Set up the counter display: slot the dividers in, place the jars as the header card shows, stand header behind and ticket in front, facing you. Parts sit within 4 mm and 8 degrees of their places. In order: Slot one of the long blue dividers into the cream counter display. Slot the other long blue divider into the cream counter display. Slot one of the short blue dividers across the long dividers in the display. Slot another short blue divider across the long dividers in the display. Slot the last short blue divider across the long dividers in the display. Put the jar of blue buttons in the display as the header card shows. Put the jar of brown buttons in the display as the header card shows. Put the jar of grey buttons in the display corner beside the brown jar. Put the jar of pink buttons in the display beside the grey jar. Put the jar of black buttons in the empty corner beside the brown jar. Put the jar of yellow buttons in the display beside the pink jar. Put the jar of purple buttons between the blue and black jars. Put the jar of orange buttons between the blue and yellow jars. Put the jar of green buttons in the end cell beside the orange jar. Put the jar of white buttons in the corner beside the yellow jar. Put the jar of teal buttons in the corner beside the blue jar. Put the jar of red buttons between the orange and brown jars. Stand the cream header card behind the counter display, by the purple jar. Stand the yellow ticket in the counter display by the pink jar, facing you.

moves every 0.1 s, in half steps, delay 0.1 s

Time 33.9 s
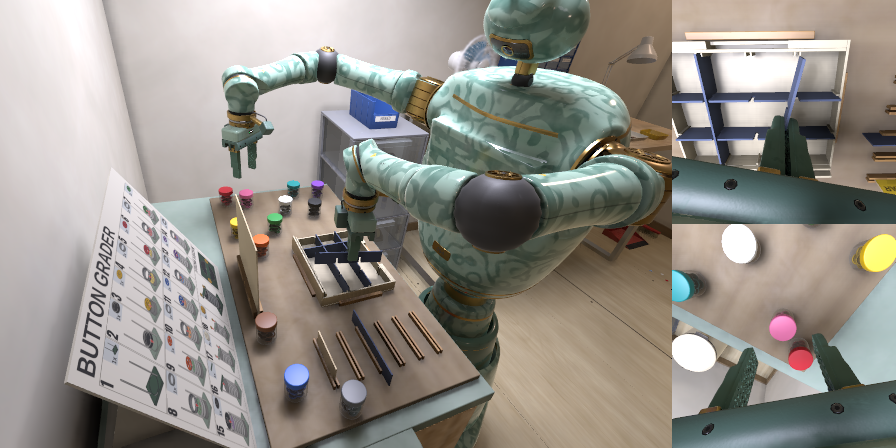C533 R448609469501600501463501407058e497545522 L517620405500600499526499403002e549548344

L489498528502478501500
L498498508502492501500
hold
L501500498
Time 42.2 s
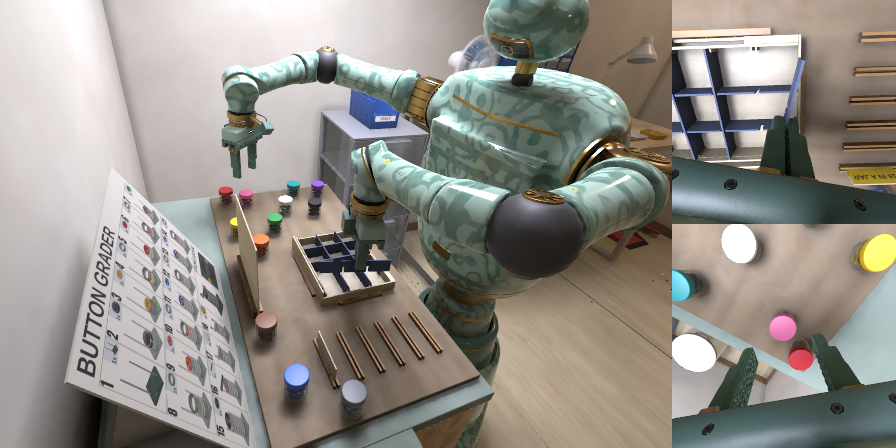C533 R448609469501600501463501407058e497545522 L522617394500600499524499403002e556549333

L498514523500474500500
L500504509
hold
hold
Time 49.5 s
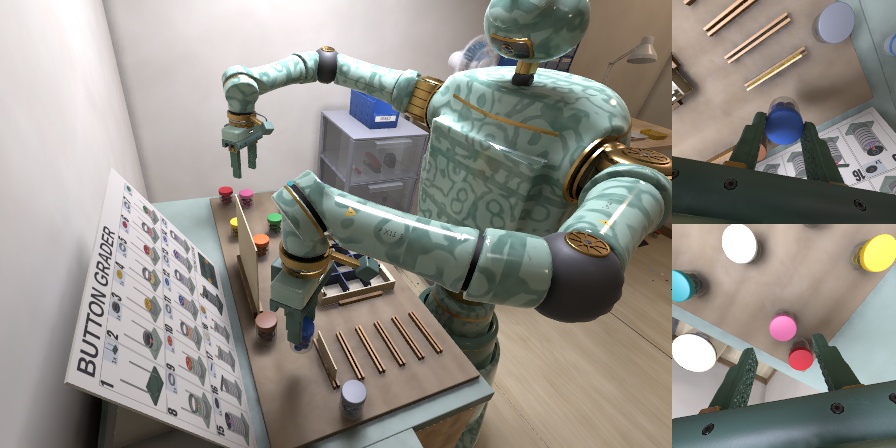C533 R448609469501600501463501407058e497545522 L497610348500600499463499407037e565555322

L505494600
L506498601
L506498601
L506498601
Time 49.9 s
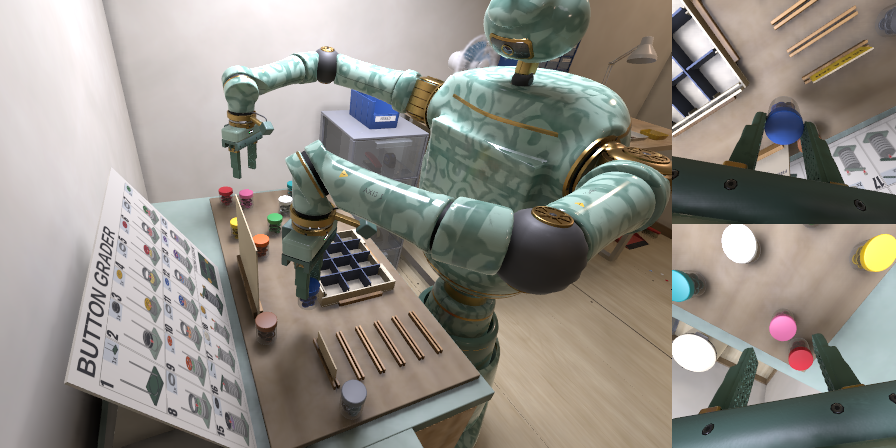C533 R448609469501600501463501407058e497545522 L498609370500600499463499407037e558553330

L505500600
L506500601
L506498601
L505500600
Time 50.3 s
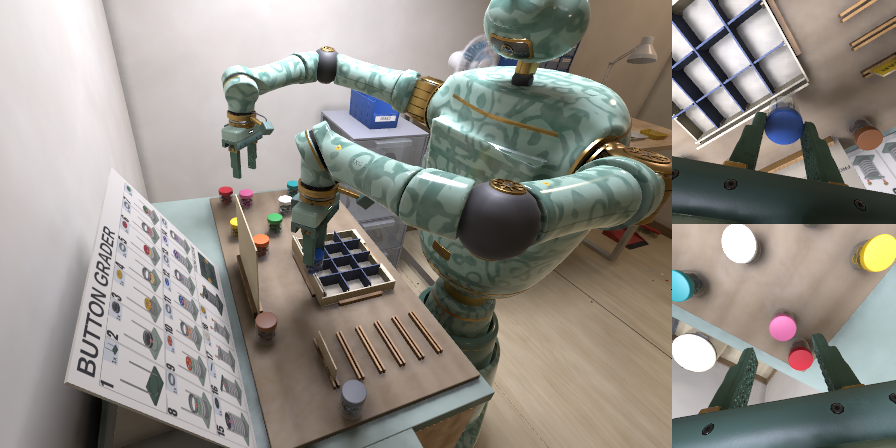C533 R448609469501600501463501407058e497545522 L499609392500600499463499407037e550551342

L504506596
L505516576
L504522551
L502514523
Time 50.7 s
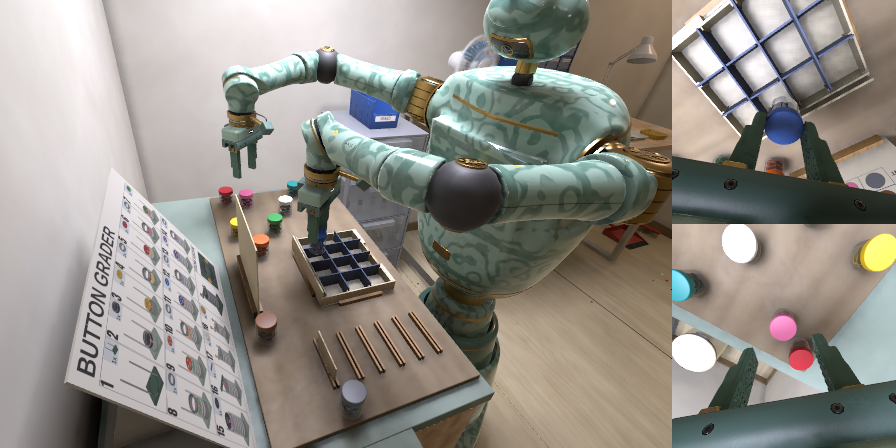C533 R448609469501600501463501407058e497545522 L500613409500600499463499407037e546552353

hold
hold
L501518503
L498538504
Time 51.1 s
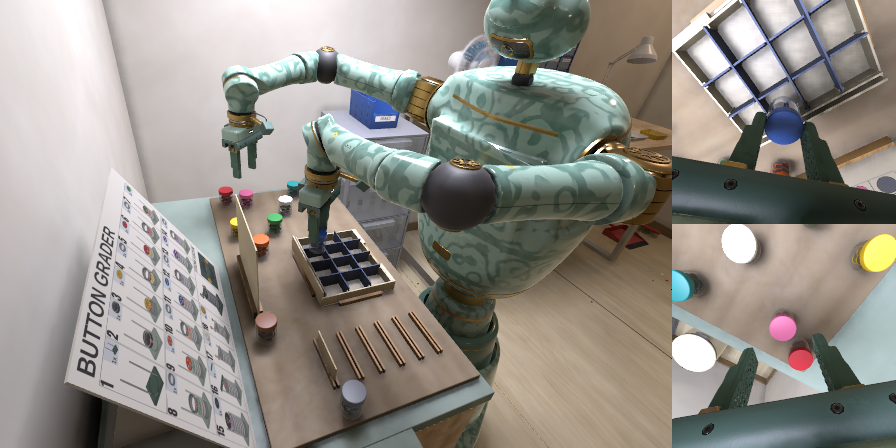C533 R448609469501600501463501407058e497545522 L500615410499600499463499407037e545553354

L499542502
L501536498
L503526499
L500516500
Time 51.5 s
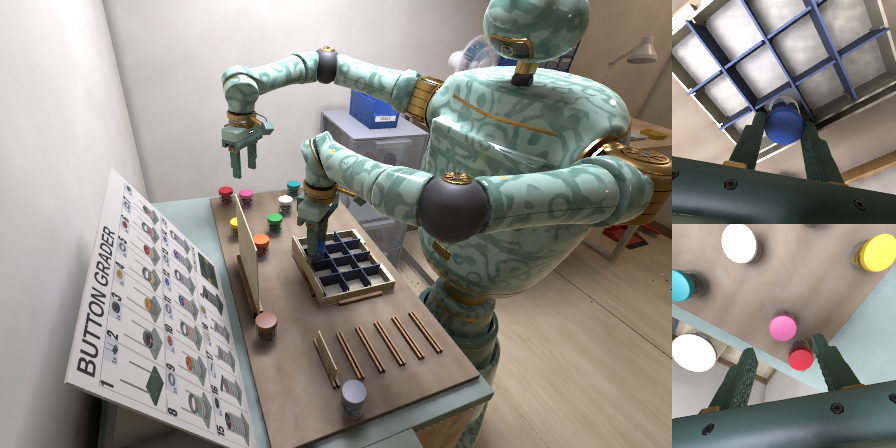C533 R448609469501600501463501407058e497545522 L499623410499600499463499407037e545559355

L500508500
L502502501500500500508
hold
hold
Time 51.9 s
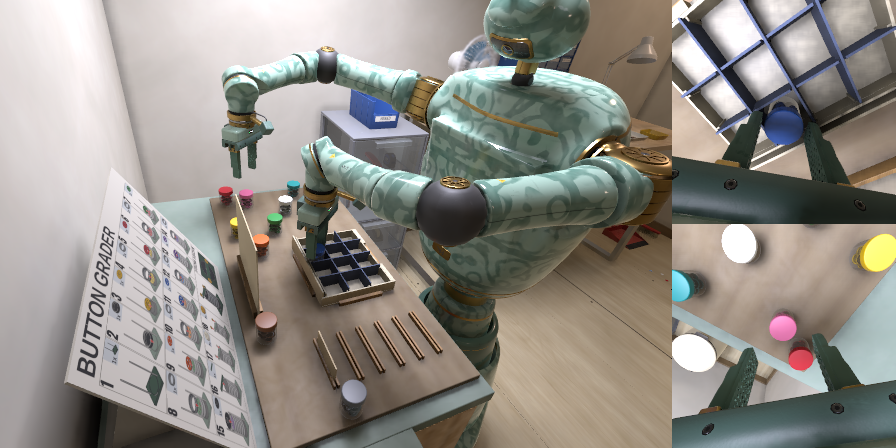C533 R448609469501600501463501407058e497545522 L499624410500600499463499407045e545560355

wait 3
L501480498
L500462496
L494466475502500505500
L485480448505500509500
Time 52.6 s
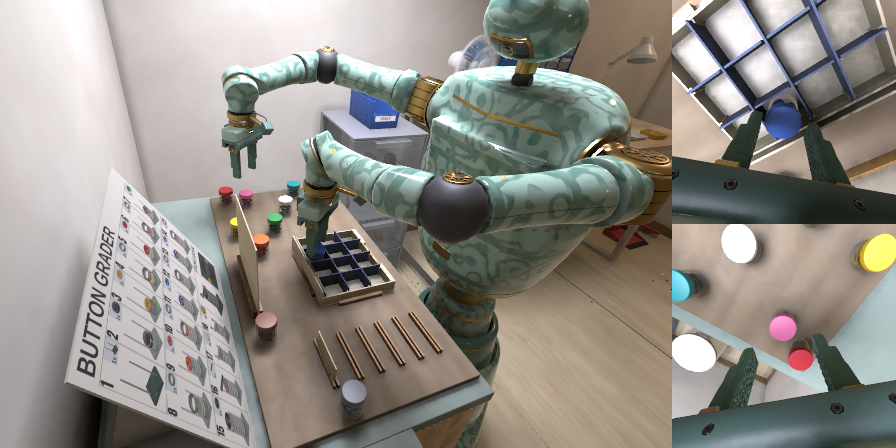C533 R448609469501600501463501407058e497545522 L499619409499600499463499407045e546556352

L480492423505500512500
L475498410505500513506
L475498405504500515500
L475498405506500516507
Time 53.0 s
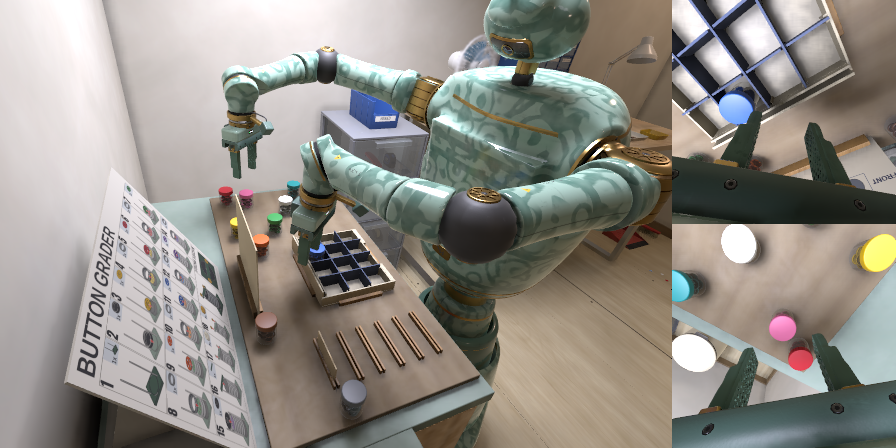C533 R448609469501600501463501407058e497545522 L494617392490599503463499407051e553558338

L471498404506500514500
L470498405505500513500
L464498409504500515500
L461498412506500516500
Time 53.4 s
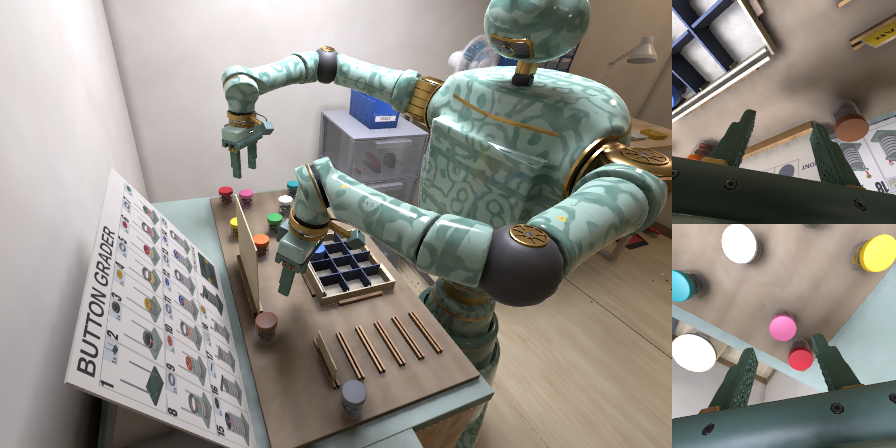C533 R448609469501600501463501407058e497545522 L489617374481598507463499407058e559561329

L464498429505500513500
L468498451502500510500
L480498477
hold
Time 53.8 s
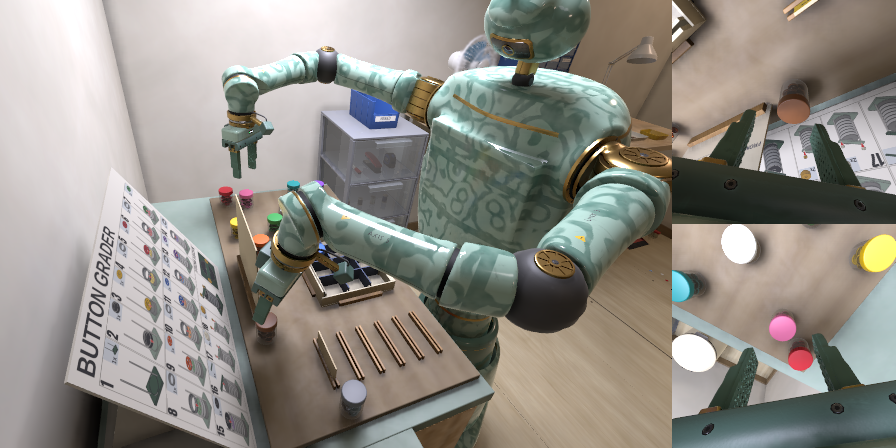C533 R448609469501600501463501407058e497545522 L480617358471595510463499407058e563565324

hold
L502498501
L502502501
L502512501
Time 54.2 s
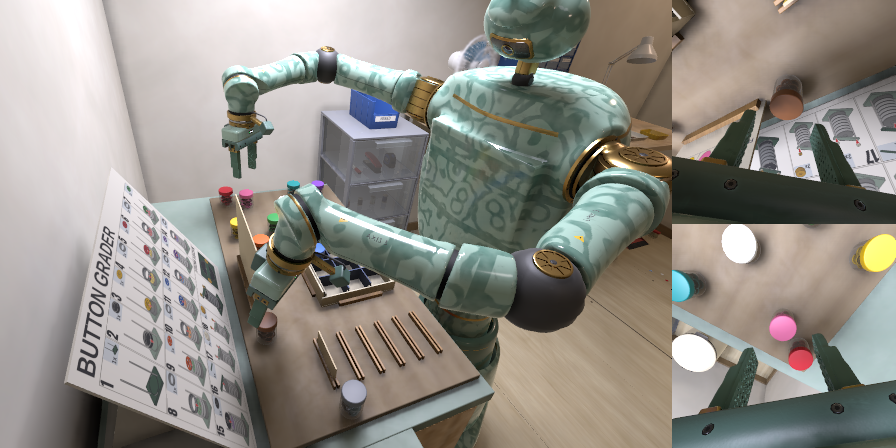C533 R448609469501600501463501407058e497545522 L480617357471595510463498407058e563565324

L500524500
L500526500
L502524501502500501491
L503518499
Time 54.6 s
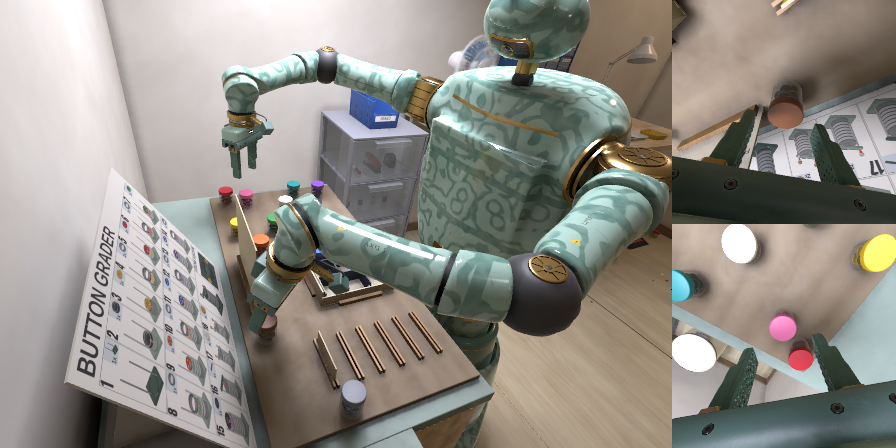C533 R448609469501600501463501407058e497545522 L480622357471595510463499407058e563568325

L501512498
L500506500
hold
hold
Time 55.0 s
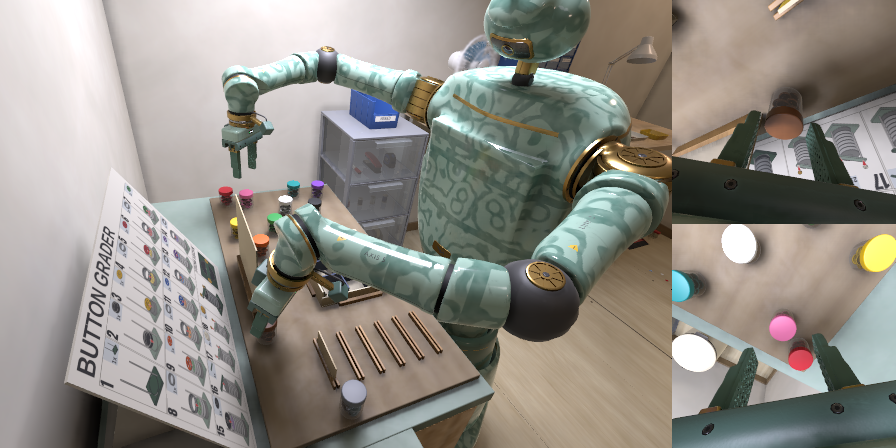C533 R448609469501600501463501407058e497545522 L480624357471595511463499407049e564569325

L502498501500500500486
hold
hold
hold
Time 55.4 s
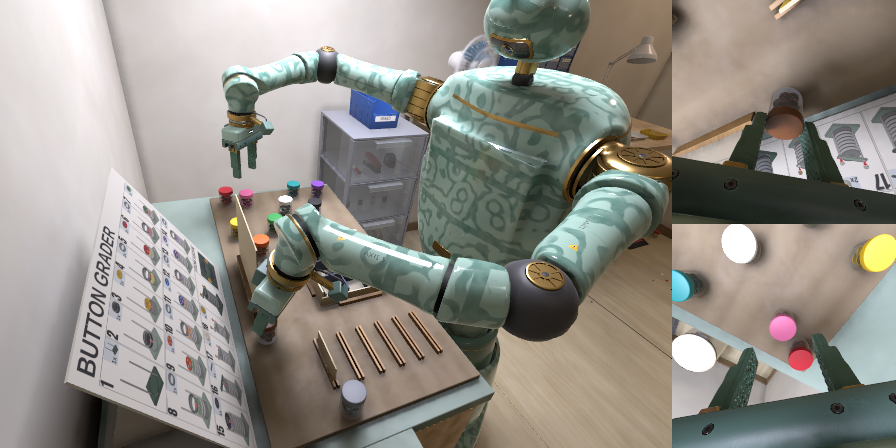C533 R448609469501600501463501407058e497545522 L480624357471595511463499407037e564569325

hold
L500498500500500500497
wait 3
L504478502
L508456506
L523440518
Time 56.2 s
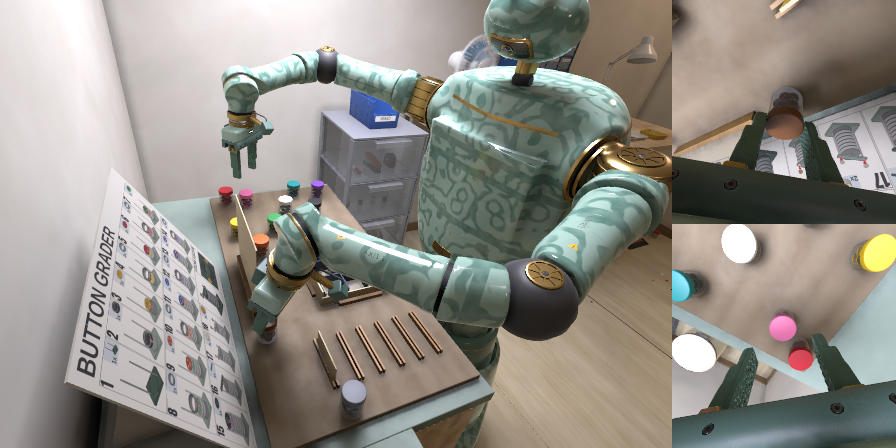C533 R448609469501600501463501407058e497545522 L480621358471595511463499407037e564567324

L541436534
L557452548
L569470558
L574486563
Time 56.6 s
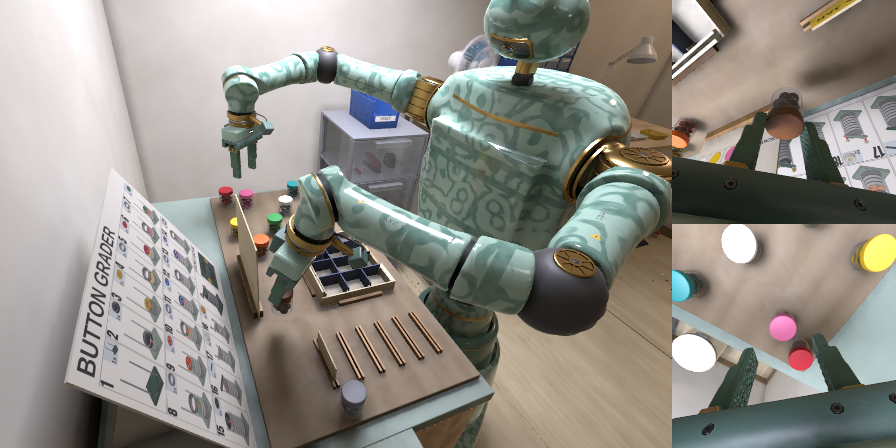C533 R448609469501600501463501407058e497545522 L490610366470595510463499407037e567560320

L576494564
L578500565
L578502565
L576504564
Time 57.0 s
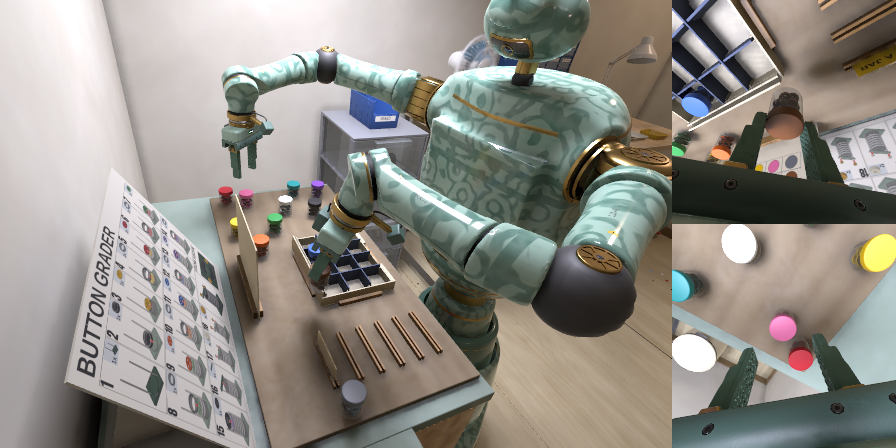C533 R448609469501600501463501407058e497545522 L506609380470595510463499407037e569557318

L572508562
L557516548
L538520532
L521514517
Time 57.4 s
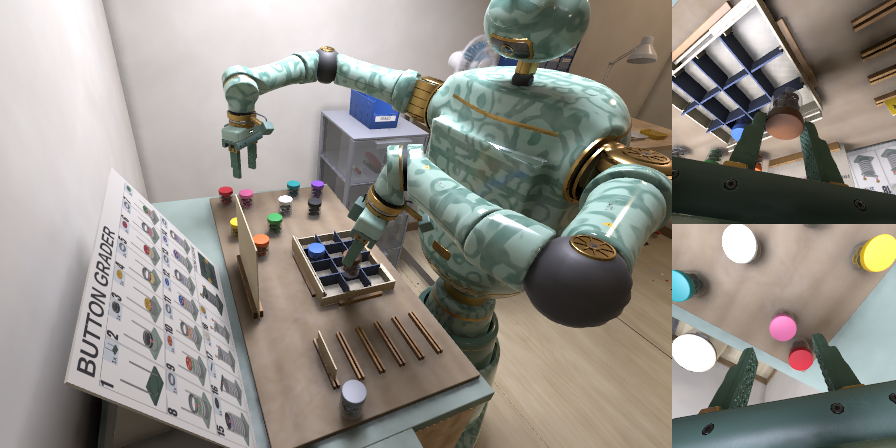C533 R448609469501600501463501407058e497545522 L519611391470595511463499407037e567557320

hold
L502500501
L500500500
hold
hold
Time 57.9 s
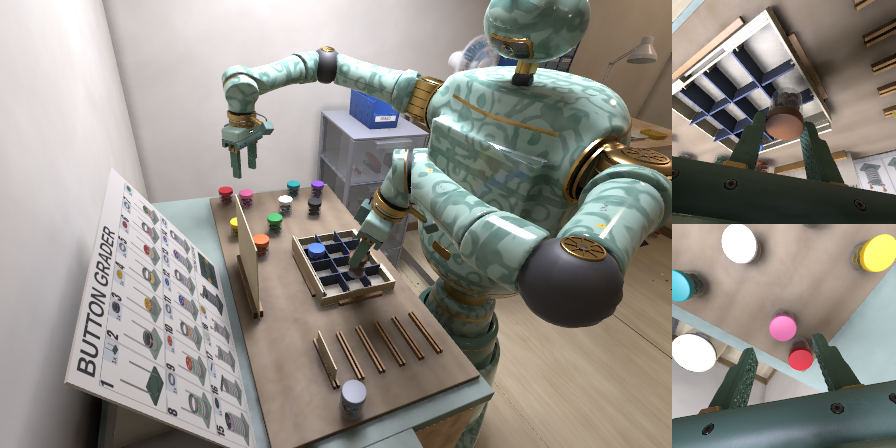C533 R448609469501600501463501407058e497545522 L520613392470595511463499407037e566557320

L500518500
L501538498
L501544498501500503500
L503538499
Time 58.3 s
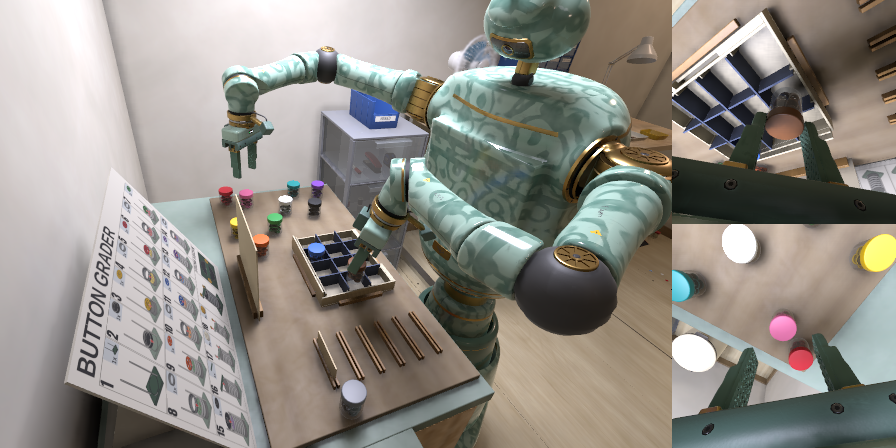C533 R448609469501600501463501407058e497545522 L520619392470595511463499407037e567563320

L502526501
L500516500e504520502
hold
L502502501500500500508
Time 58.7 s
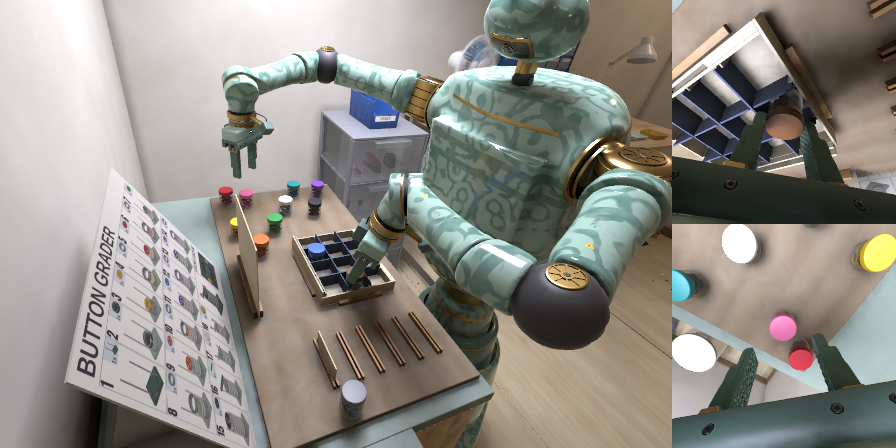C533 R448609469501600501463501407058e497545522 L520623392469595511463499407037e568567320

L502500501
hold
hold
L501480498
L502462492498500499500
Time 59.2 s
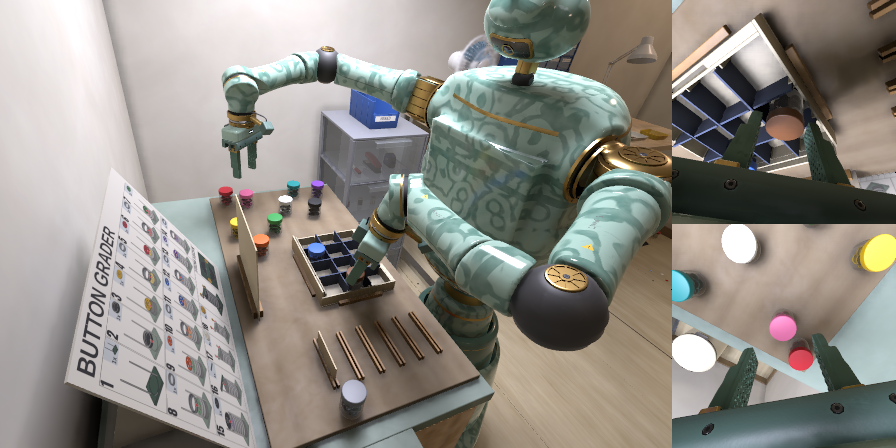C533 R448609469501600501463501407058e497545522 L520623392470595511463499407045e568566320

L500468464498500495500
L498484430496500489506
L497494405495500487500
L496498394494500486508
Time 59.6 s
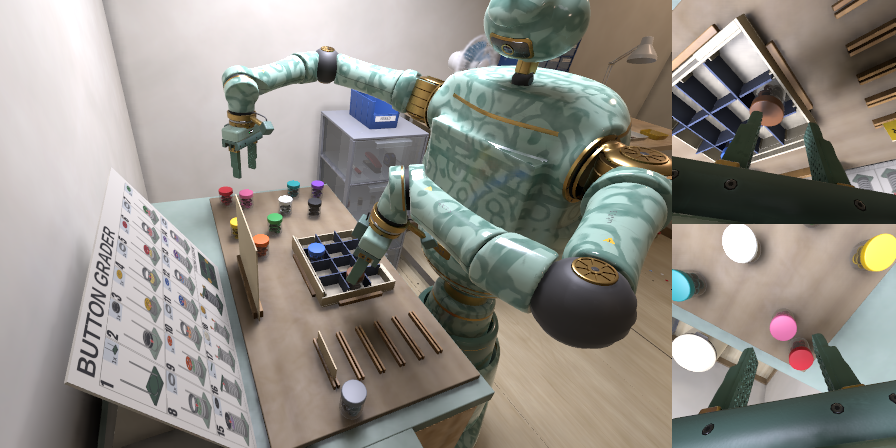C533 R448609469501600501463501407058e497545522 L520618381475596509463499407051e574560314

L496500389494500486500
L496500389494500486500
L497500387494500486500
L496500389492500485500
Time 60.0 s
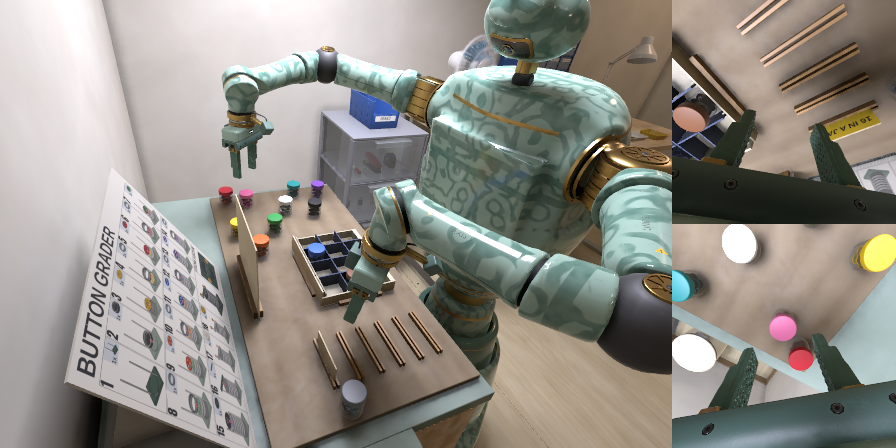C533 R448609469501600501463501407058e497545522 L519618357485599505462499407058e584558308

L494500388492500485500
L495498391494498486500
L498498408495498488500
L500500431495500491500
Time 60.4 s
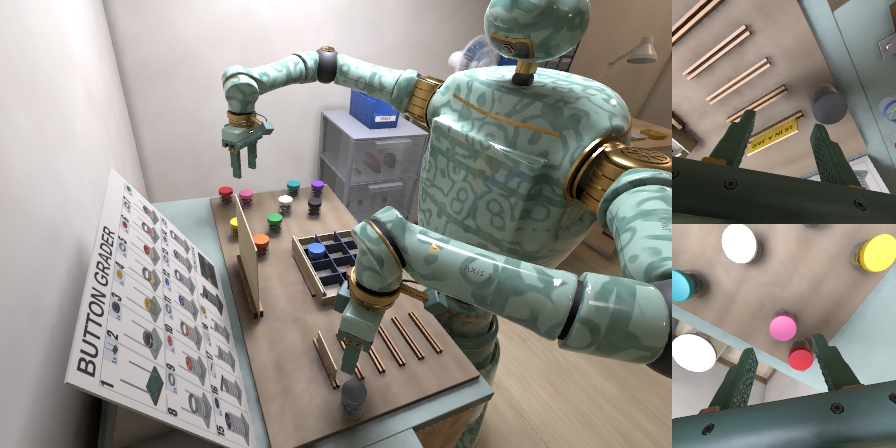C533 R448609469501600501463501407058e497545522 L518618333497600501463500407058e588557306

L500500464
L498500490496500498500
hold
hold
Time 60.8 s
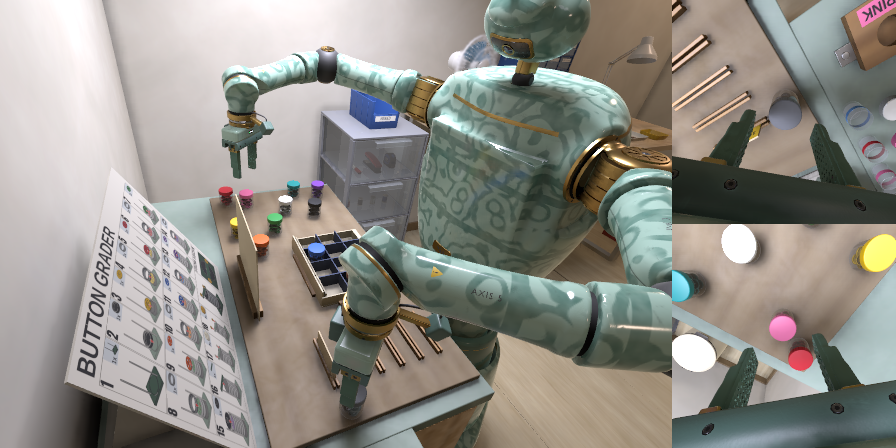C533 R448609469501600501463501407058e497545522 L518618327500600499463499407058e587557306

L501512498
L502524496
L501528498
L500522500500500500491
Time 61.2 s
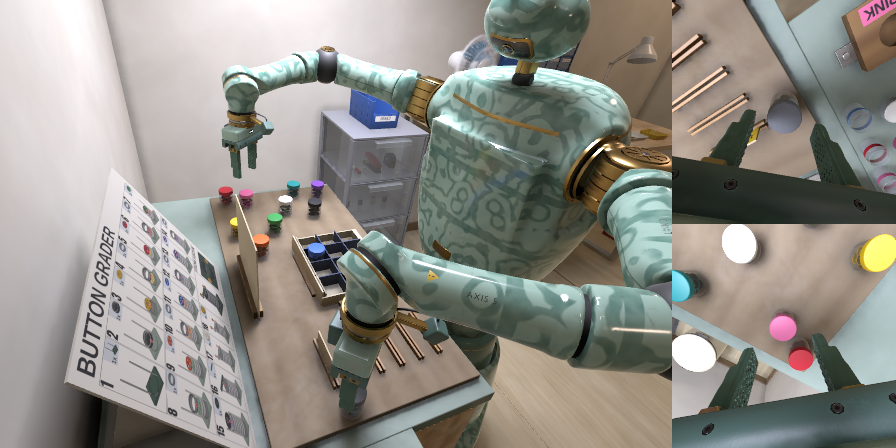C533 R448609469501600501463501407058e497545522 L518621326500600499463499407058e587559306

L502518501
L502512501
hold
hold
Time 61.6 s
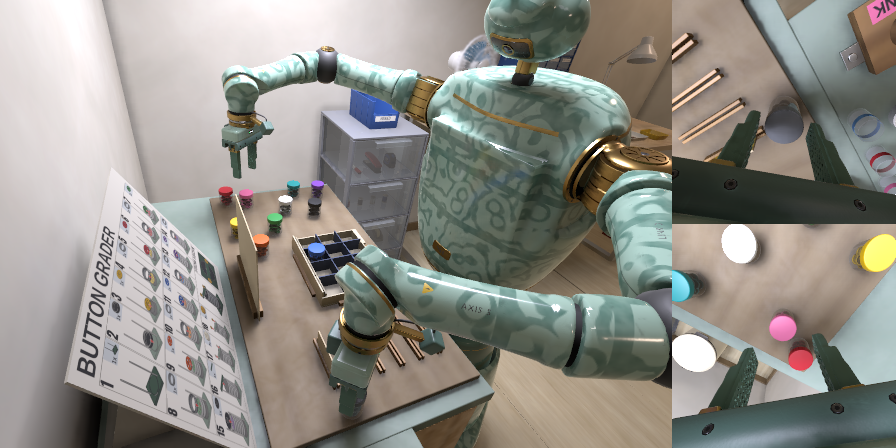C533 R448609469501600501463501407058e497545522 L518625326500600499463499407049e587561306

L502500501500500500486
hold
L500500500500500500497
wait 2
L502476501
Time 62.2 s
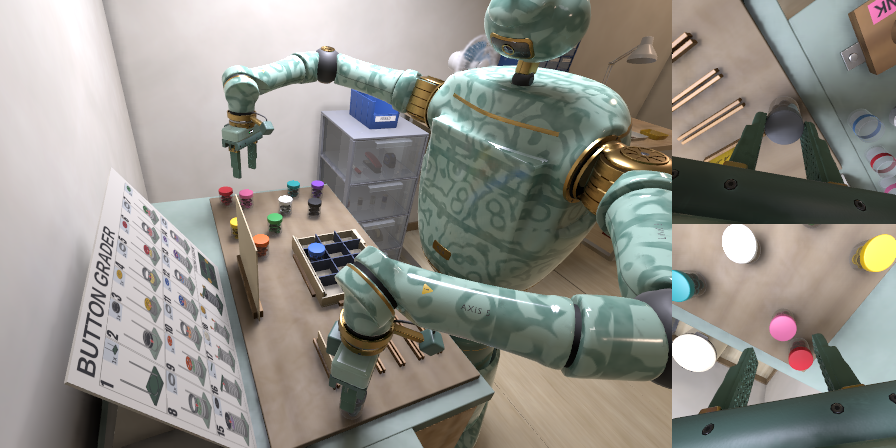C533 R448609469501600501463501407058e497545522 L518625326500600499463499407037e587561306

L502450505
L506426521
L509416540
L514428562
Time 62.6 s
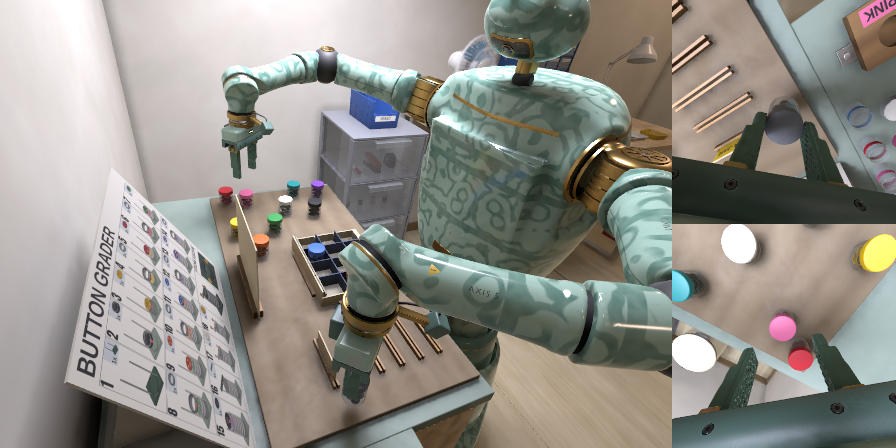C533 R448609469501600501463501407058e497545522 L519613329500600499463499407037e587553306

L517448584
L522470597
L522486602
L522494602
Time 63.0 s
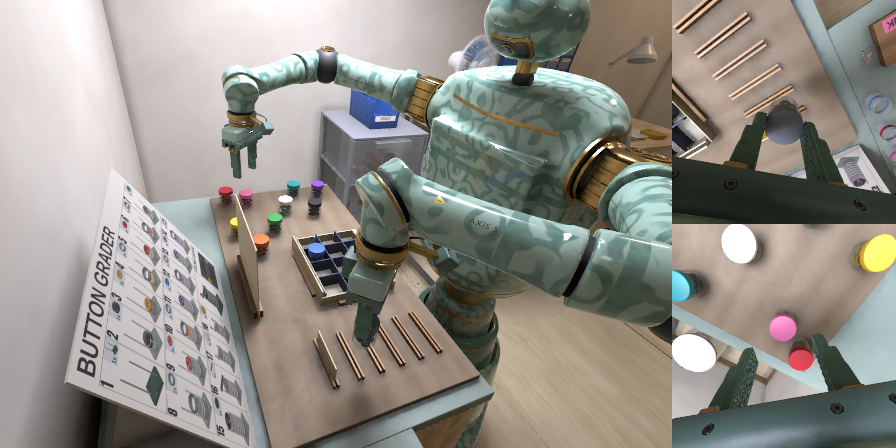C533 R448609469501600501463501407058e497545522 L522604347500600498463498407037e582546309

L523498603
L523500603
L523500603
L523500603
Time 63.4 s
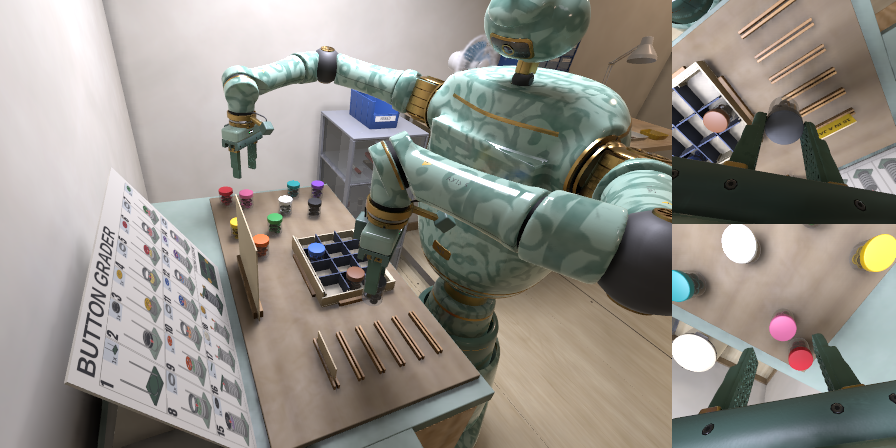C533 R448609469501600501463501407058e497545522 L527603370500600498463498407037e572542316

L522502600e447492550
L521516595e444506555
L518530587
L512542557
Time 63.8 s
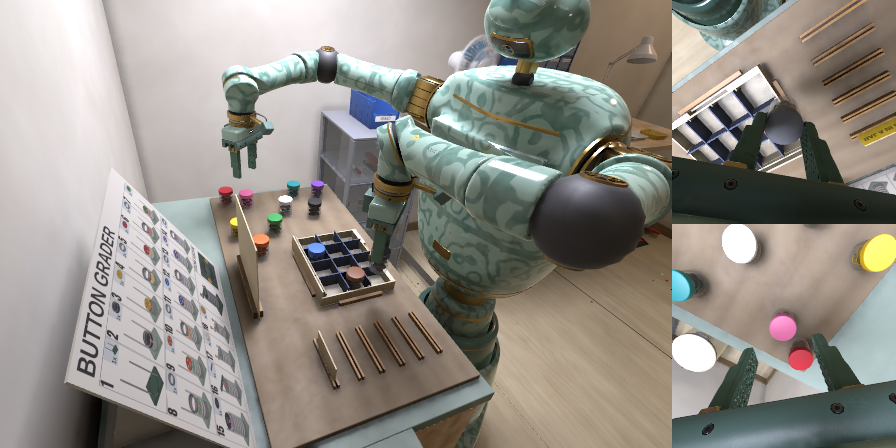C533 R449609469501600501463501407058e497546522 L531606391500600498463498407037e560542328

L507544528
L504530511
hold
hold
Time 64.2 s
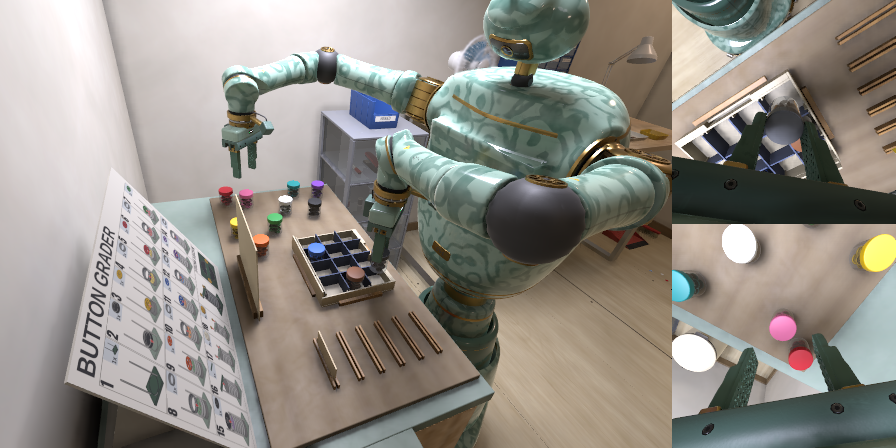C533 R448609469501600501463501407058e497546522 L532614397500600499463499407037e557546331

hold
L501518498
L501536498
L500542500
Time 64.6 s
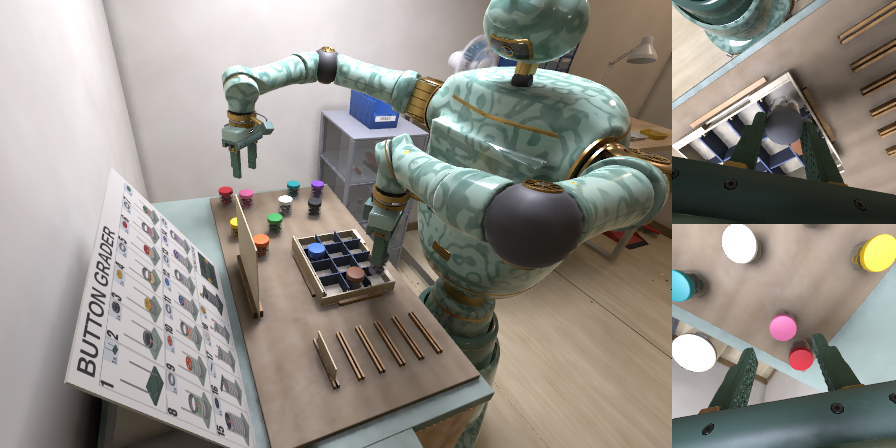C533 R448609469501600501463501407058e497546522 L532617397500600499463499407037e557549330

L500538500
L502528501
L502514501
L500506500
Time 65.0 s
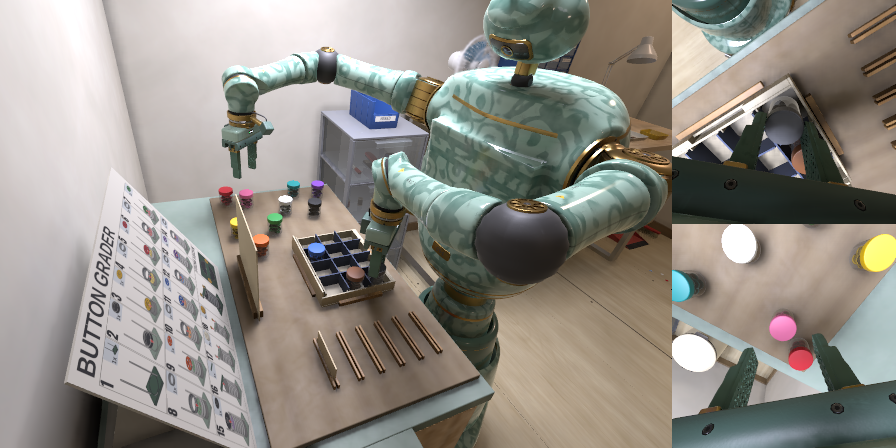C533 R448609469501600501463501407058e497546522 L532624397500600499463499407037e557554331

L500502500500500500508
hold
hold
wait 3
R500518500 L501476498500506500500
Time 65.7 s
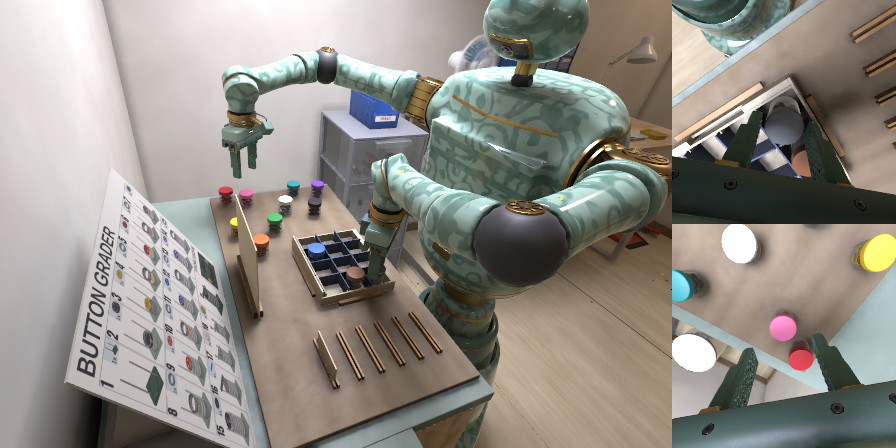C533 R448609469501600501463501407058e497546522 L532624397500600499463499407045e557554331

R499538502 L498450490500512500500
R499544502 L488434470500522500500e520468477
R499540502 L477434447500530500491
R500524500 L468450424500534500500
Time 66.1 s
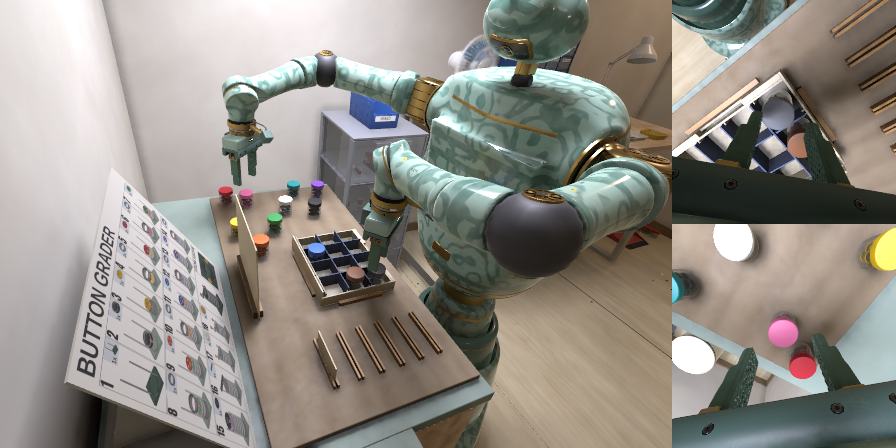C533 R448617469501600501463501407058e496549521 L530613392500600499451499413042e561548326

R501508498 L463472411500534500490
L461488407500536500500
L458496404499536502500
L460500405497534501500
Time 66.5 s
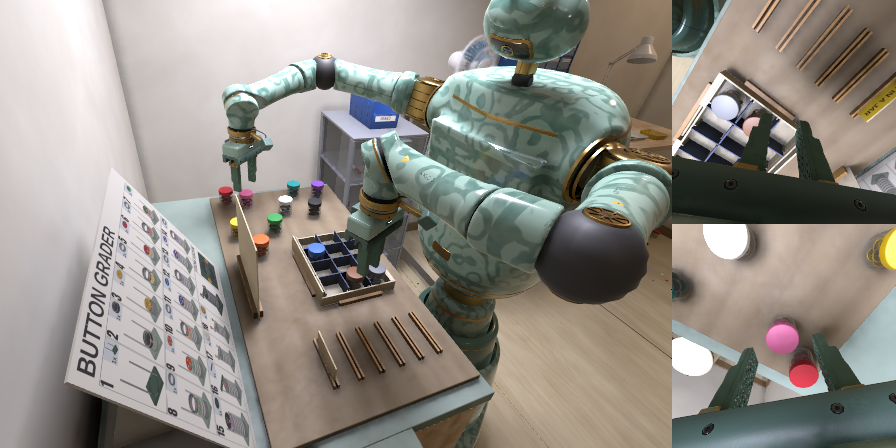C533 R448619469501600501463501407058e496549521 L522608373500600500430500428026e570550317

L460500405497534501500
L459500406500536500500
L460500409500534500500
L466500423499528502500
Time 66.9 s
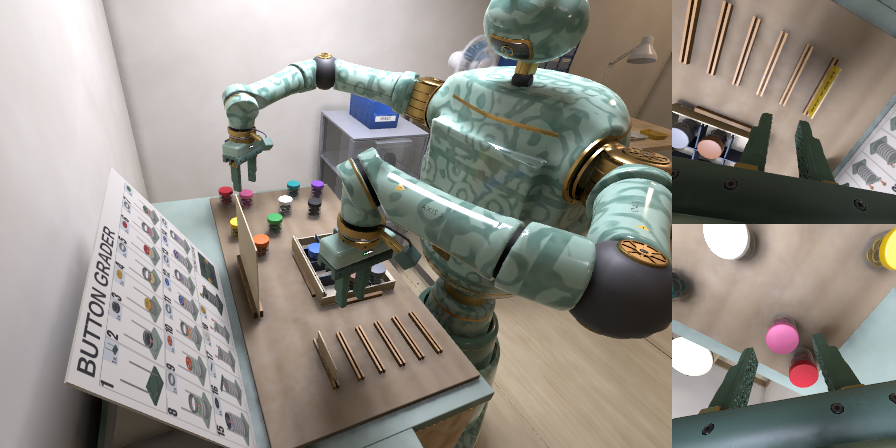C533 R448619469501600501463501407058e496549521 L513608352500600500414500449026e574555313

L474500443497520501500
L486500469497512501500
hold
hold
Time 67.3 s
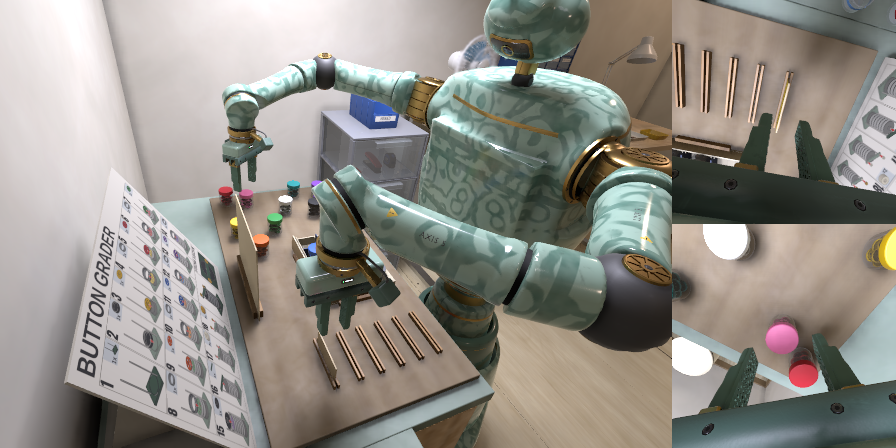C533 R448619469501600501463501407058e496549521 L509608342500600499408500461026e575557313

hold
R501512503
R503526504
R503528504
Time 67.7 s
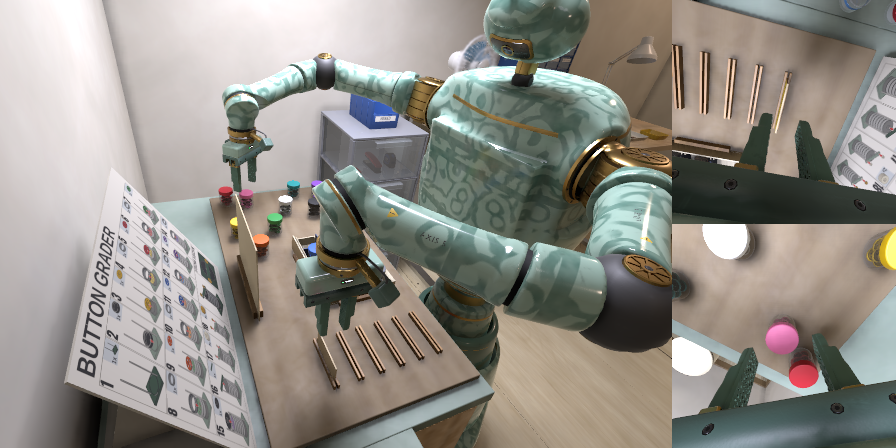C533 R448621469501600501463501407058e496551521 L509608342500600499408499461026e575557313

R502524501498502499491
R500516500
R502512501500500500500
hold
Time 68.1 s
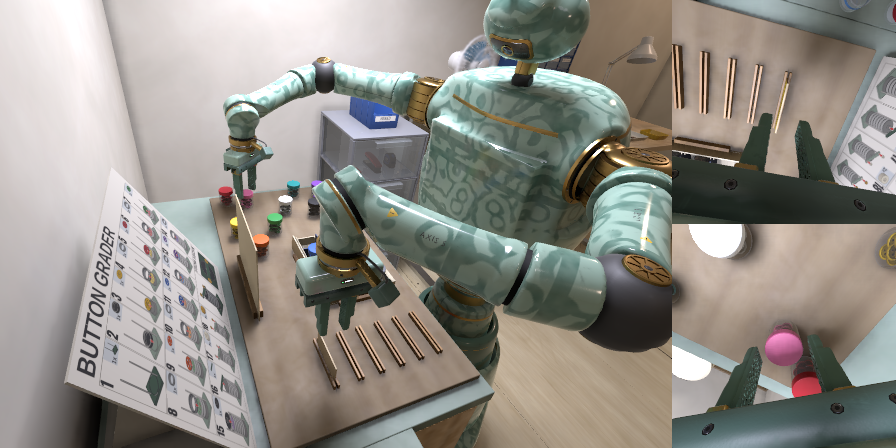C533 R448626470501600500462500407049e496552521 L509608342500600499408499461026e575557313

hold
R500498500500500500486
hold
R500498500500500500497
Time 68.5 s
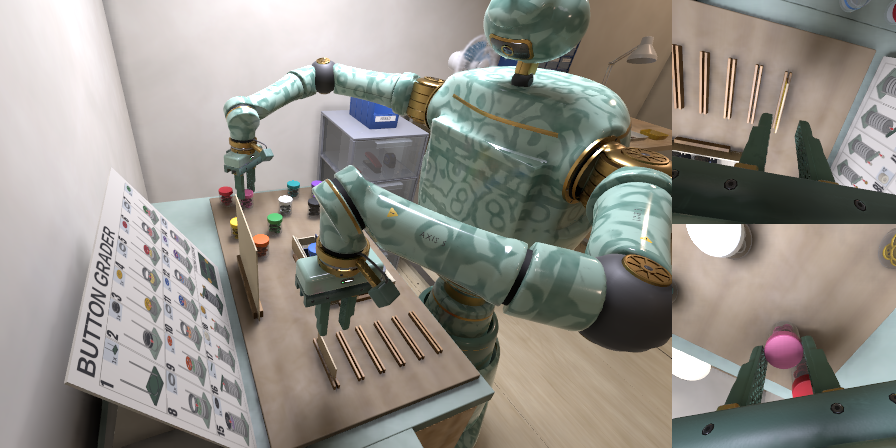C533 R448626470501600500462501407037e496553521 L509608342500600499408499461026e575557313

hold
hold
R505472498
R512446493
R534436476
